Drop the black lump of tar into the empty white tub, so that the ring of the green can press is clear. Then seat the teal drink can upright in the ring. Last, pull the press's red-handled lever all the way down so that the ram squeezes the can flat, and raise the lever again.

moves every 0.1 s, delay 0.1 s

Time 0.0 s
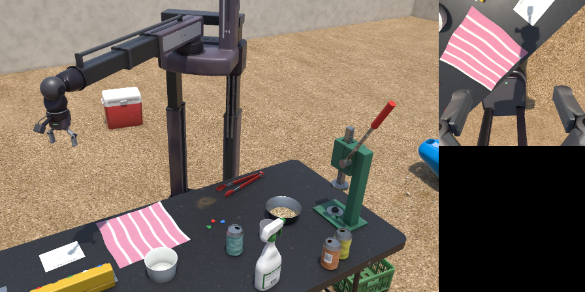C529 R373672546500600499403501526070e385623568

hold
R509500503498500500500
R523500509495499501500
R537499514493498501500
R545498517491497501500
R549498519490497502500
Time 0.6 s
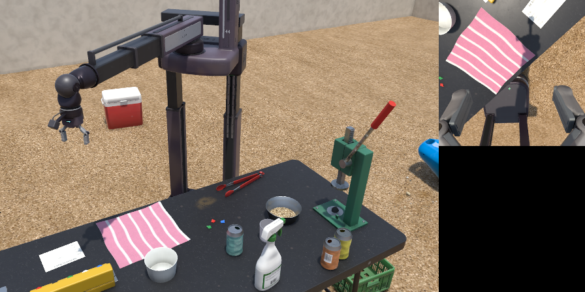C529 R385672550499600492403502524070e393623575

R550498519490498502500
R550497519490498501500
R550496519490497501500
R550495519490497501500
R549495518490497501500
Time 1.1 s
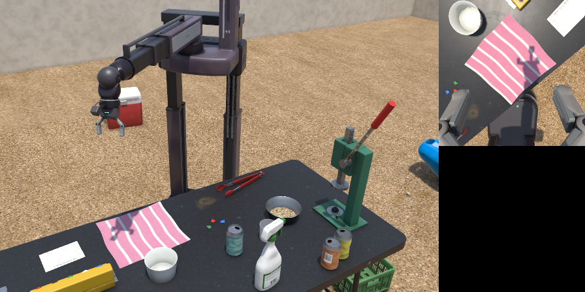C529 R412670560497596473402502519070e419623595

R549494518490497501500
R550494519490497501500
R550493519490497501500
R550493519490498501500
R549492518490498501500
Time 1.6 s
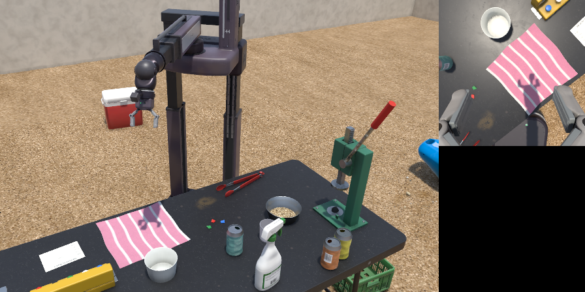C529 R439667569496590456401502514070e443623614

R549492518490497501500
R549492519490497501500
R550492519491497501500
R550492519492497501500
R550491518492496500500
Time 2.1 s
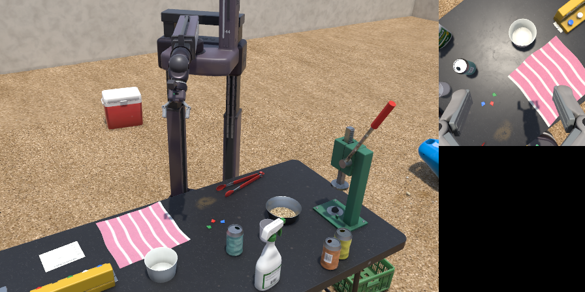C529 R466662579496581441400502509070e466623632

R549492518493496500500
R549492519493497500500
R550492519494497500500
R550493519494496500500
R550493518494496500500
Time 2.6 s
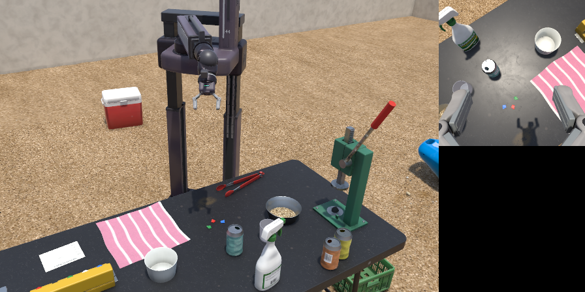C529 R493658590499572431400501502070e486623647

R549494518495496500500
R550494519496496500500
R550494519496496500500
R550494519496496500500
R550495518497496500500
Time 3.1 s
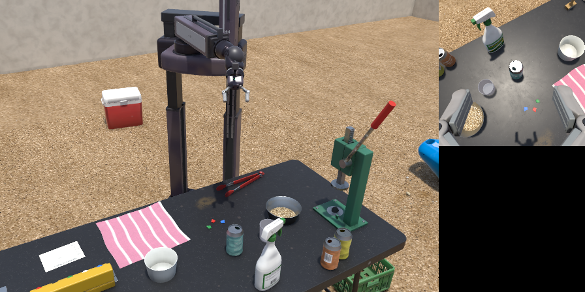C529 R520655600504565424400501496070e506623659

R550496518497496500500
R550496519498496500500
R550497519498495499500
R550498518498495499500
R550499518499495500500
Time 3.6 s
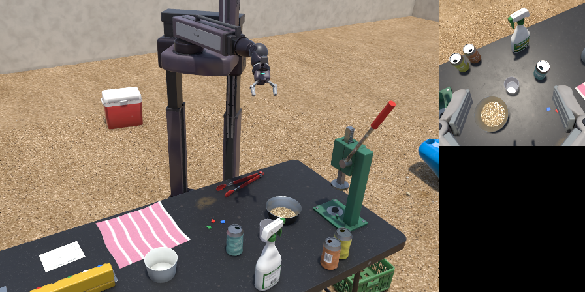C529 R547653610510561422401500488070e526623668

R551499519499495500500
R551498519499496500500
R550498519499496499500
R550499519500495499500
R550499519500495500500
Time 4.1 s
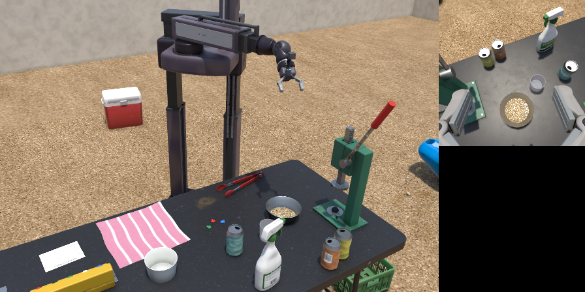C529 R575652620516560421402500481070e546623675

R550499518499495500500
R550498518499495500500
R550498519499495499500
R550498519500496499500
R546499517500496500500
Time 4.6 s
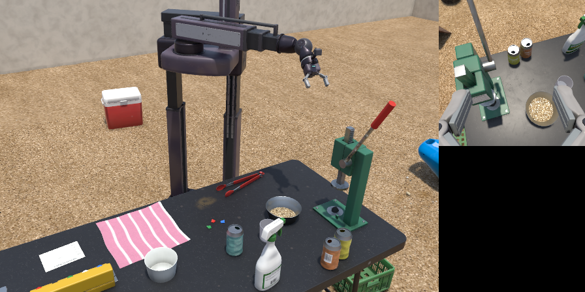C529 R602651631523558422404500472070e568623682

R541499515499496500500
R534499513499497499500
R528499511500497499500
R518499507500498500500
R508500502
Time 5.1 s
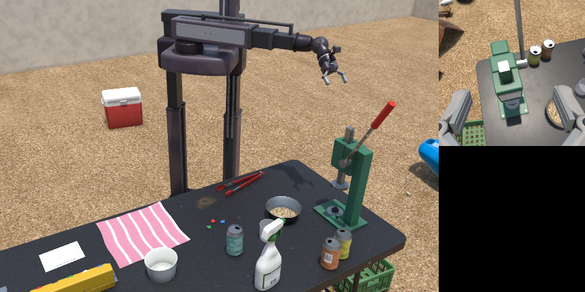C529 R621651638527557423406500467070e585623687

R501500500
hold
hold
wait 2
R500502499
R500505500
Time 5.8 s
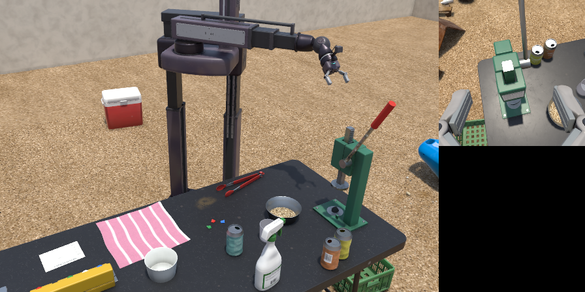C529 R622651638527557423406500467070e586623688

R500508500e500508500
R500511500e499512500
R500515500e500515500
R500519500e500519500
R500522500e500521500
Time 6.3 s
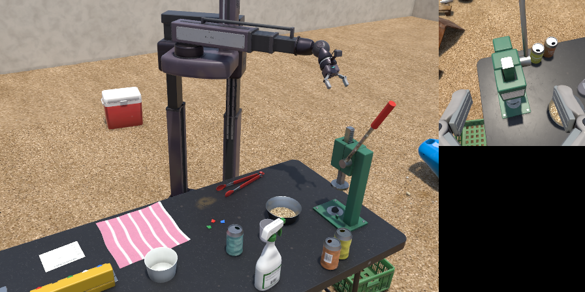C529 R622656638527557423406500467070e587628688

R500524499e500522499
R500526499e500522498
R499528500e500522498
R499528500e500522499
R500526500e500522500
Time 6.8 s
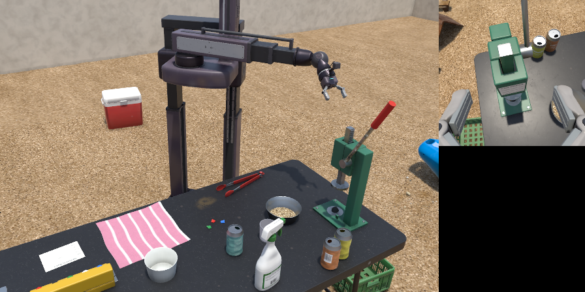C529 R622669638527559424406500467070e587640687

R500526500e500522500
R500527500e500522500
R500526500e500522499
R500525500e500522500
R500526500e500522500
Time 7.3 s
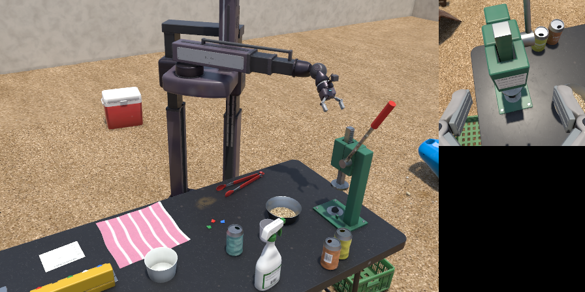C529 R622682638527559424406500467070e587653687

R500526500e500522499
R500526500e500522499
R500526500e500522499
R500525500e500522500
R500525499e500522500
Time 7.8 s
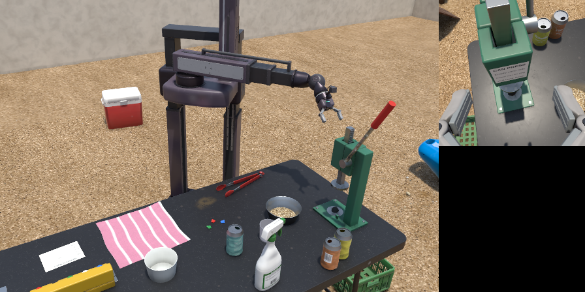C529 R622694638527559424406500467070e587665687

R500526499e500522499
R500527500e500522499
R499527500e500522500
R499525500e499522500
R500525500e500522500
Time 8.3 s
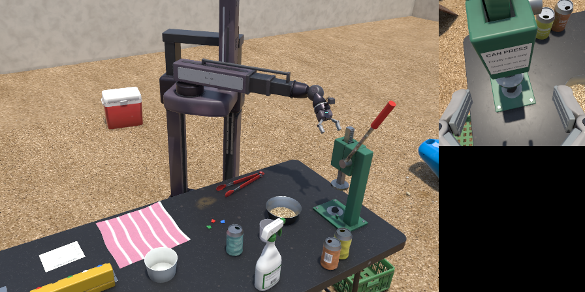C529 R622707638527559424406500467070e587678687

R500525500e500522500
R500525500e500522500
R500527500e500522499
R500526500e500522499
R500525500e500522500
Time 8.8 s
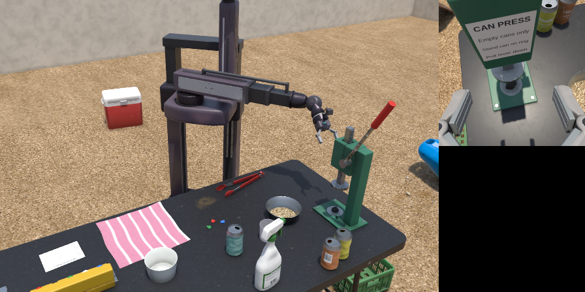C529 R622719638527559424406500467070e587690687

R500525500e500522500
R500526500e500522499
R500526500e500522499
R500526500e500522499
R500525500e500522500
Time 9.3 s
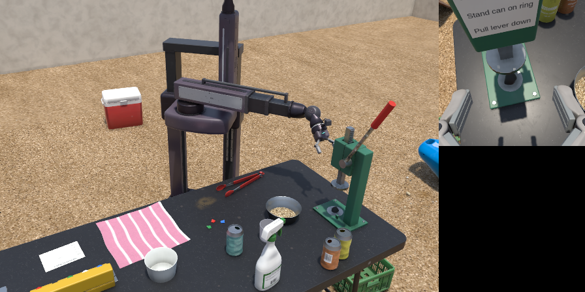C529 R622731638527559424406500467070e587703687

R500525500e500522499
R500526500e500522499
R500525500e500522500
R500522499e499522500
R500518499e499521501
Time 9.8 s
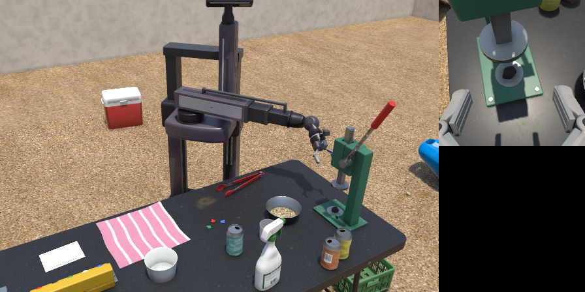C529 R622744638527559424406500467070e587715687

R500514500e499516501
R500510500e499510501
R499506500e499506500
hold
hold
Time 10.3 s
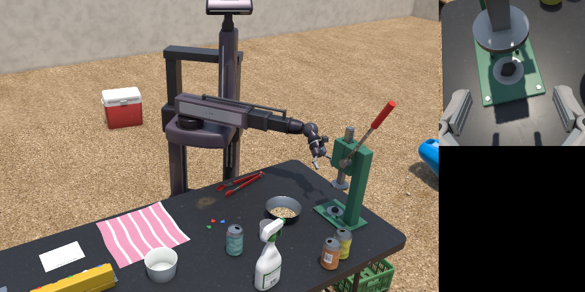C529 R622751638527557423406500467070e586723688

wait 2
R500501500
R500506500e500506500
R500512500e500513500
R500519500e500518500
R500525500e501521499
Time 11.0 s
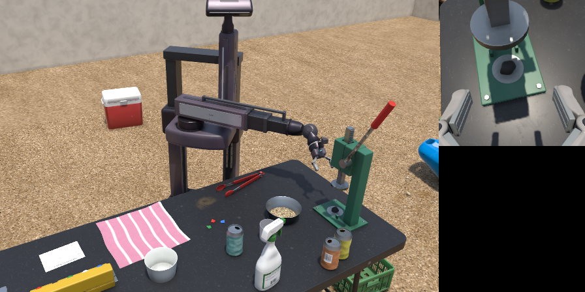C529 R622753638527557423406500467070e586725688

R500530500e501523498
R500527500e501522498
R500526500e500522499
R500526500e500522499
R500526499e500522499
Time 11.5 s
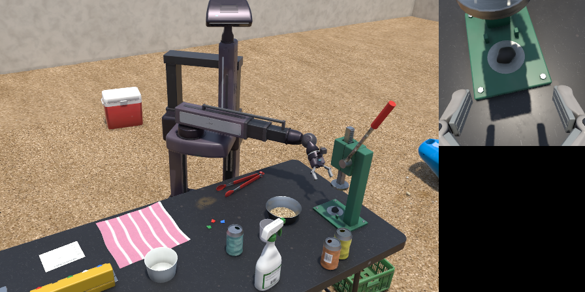C529 R622766638527559424406500467070e587738687

R500525500e500522500
R500525500e500522500
R500526500e500522500
R500524500e500522500
R500518500e499521502
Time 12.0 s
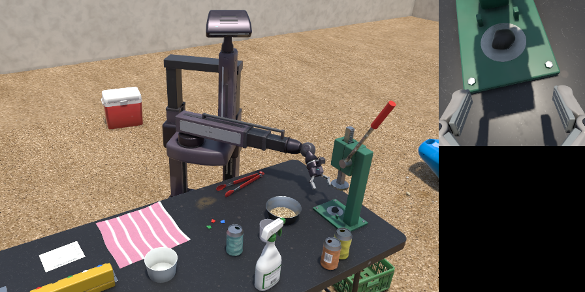C529 R622779638527559424406500467070e587750687

R500511500e499513501
hold
R500499500
hold
hold
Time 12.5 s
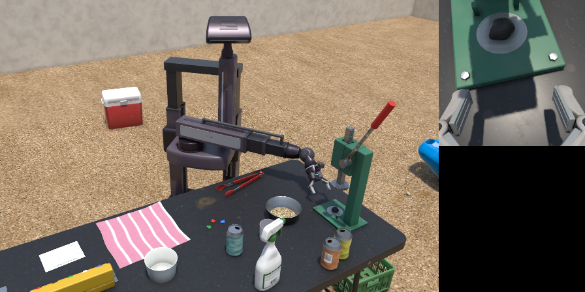C529 R622784638527557423406500467070e586756688

R506499488500500500490
R513499476
R518499467499500500500
R519499465
R517504467503500501500
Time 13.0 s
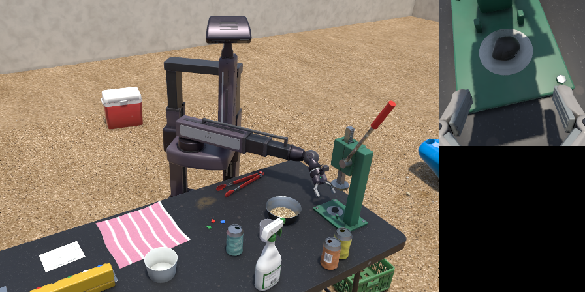C529 R627784630527557422406500467070e591756680

R514510472507500502500
R509512480509500503500
R506512488509500503500
R503510492508500503500
R502508494506500502500
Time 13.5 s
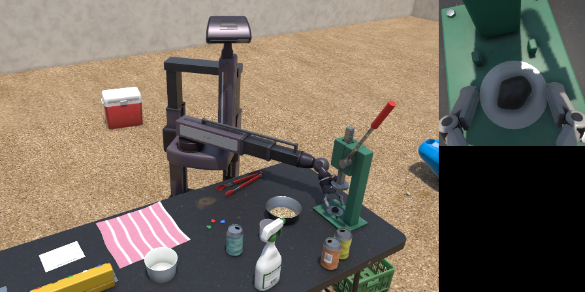C529 R633788617525566429406500467060e600756665

hold
R500501499
hold
hold
R500500500500500500460
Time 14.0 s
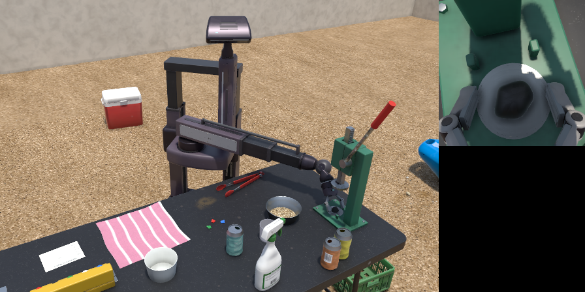C529 R634790615524570433406500467060e601756662

R500500500500500500460
R500500500500500500460
R500500500500500500463
hold
hold
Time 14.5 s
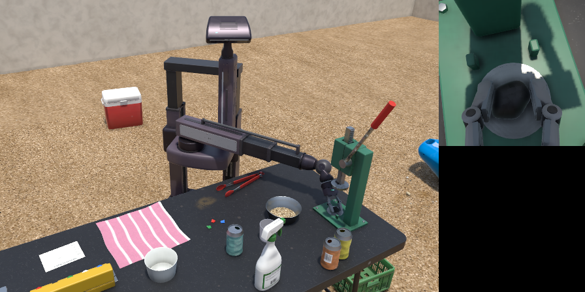C529 R634790615524570433406500467032e601756662

hold
hold
R500497501498500499500
R499493503495500498500
R498489504492500497500
R498487506491500497500
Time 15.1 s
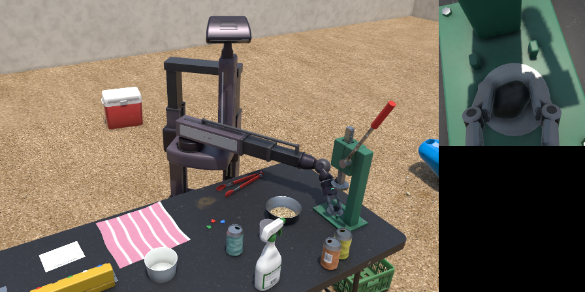C529 R634789616525567430406500467032e601756664

R496486512491500497500
R492487520492500497500
R489492528495500498500
R488497533
R488500531499500500500
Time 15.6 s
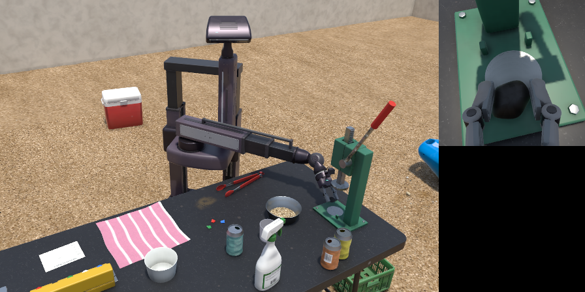C529 R630783626528556422406500467032e595756675

R490500526
R494500514
R498500505
hold
hold
hold
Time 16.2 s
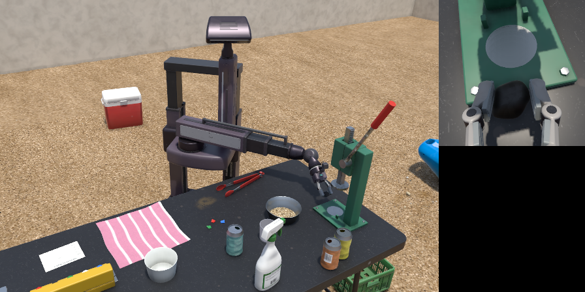C529 R627783635528555421406500467032e591756685

R500495500e500495499
R500488500e500488500
R500480500e500482500
R500474500e499478501
R500471500e499477501
R500472500e499478501
